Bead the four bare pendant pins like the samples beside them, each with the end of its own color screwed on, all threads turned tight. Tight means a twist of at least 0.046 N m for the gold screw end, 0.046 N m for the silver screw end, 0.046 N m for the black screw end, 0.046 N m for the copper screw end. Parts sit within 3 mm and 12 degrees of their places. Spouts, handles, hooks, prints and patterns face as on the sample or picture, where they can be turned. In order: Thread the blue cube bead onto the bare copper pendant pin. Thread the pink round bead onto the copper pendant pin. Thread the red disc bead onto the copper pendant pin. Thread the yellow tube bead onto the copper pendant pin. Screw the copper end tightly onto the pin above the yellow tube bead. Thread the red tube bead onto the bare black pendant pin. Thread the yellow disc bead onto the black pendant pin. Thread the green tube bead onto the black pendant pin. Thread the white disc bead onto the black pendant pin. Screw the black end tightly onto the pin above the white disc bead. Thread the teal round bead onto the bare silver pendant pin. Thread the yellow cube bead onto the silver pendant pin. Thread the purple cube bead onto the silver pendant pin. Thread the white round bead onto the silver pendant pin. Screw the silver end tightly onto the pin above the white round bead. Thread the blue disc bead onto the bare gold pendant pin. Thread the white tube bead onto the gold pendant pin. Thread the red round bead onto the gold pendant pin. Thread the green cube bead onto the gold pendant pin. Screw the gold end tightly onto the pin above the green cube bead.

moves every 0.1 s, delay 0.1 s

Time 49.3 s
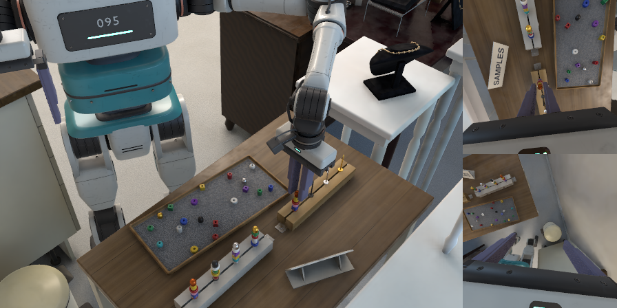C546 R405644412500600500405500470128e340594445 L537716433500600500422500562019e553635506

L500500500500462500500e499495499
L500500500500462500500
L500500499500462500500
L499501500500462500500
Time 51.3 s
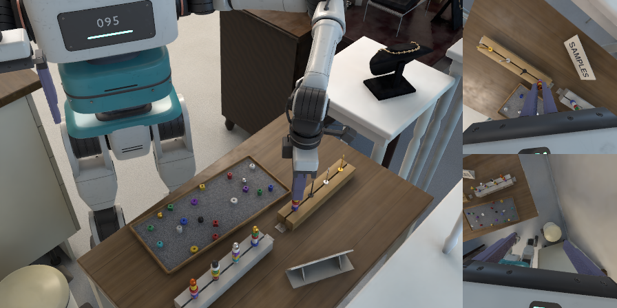C546 R405644412500600500405500470128e340593445 L537716433500600500475500403012e552633505

L500500500500554500500
L500500500500554500496
L500500500500554500500e500499501
L500500500500554500500
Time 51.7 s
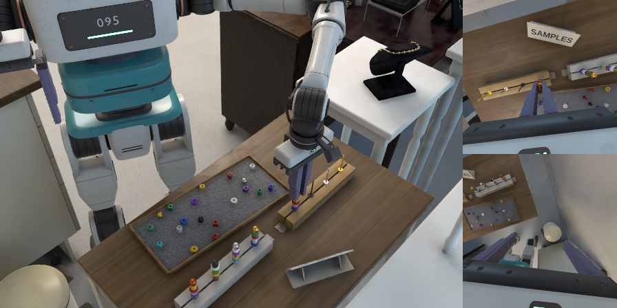C546 R405644412500600500405500470128e340594445 L537716433500600500411500454012e552634505

L500500500500554500500
L500500500500554501500
L500500500500554501500
L500500500500554500500e500500500
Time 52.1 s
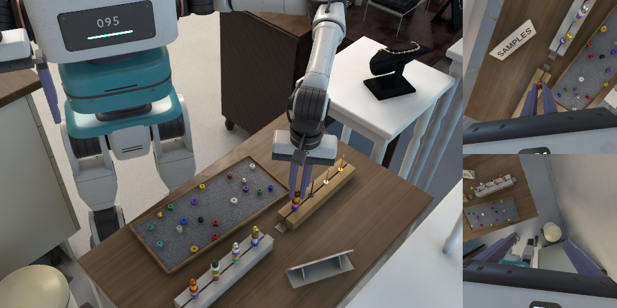C546 R405644412500600500405500470128e340594445 L537716433500600500406500534012e553635505

L500500500500554500500
L500500500500554500500
L500500500500554500500
L500500500500554500500
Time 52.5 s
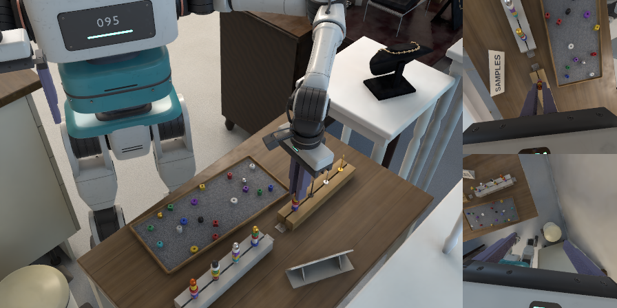C546 R405644412500600500405500470128e340593445 L537716433500600500462500593012e553636505

L500500500500554500500e500500500
L500500500500554500500
L500500500500554500500
L500500500500553500500
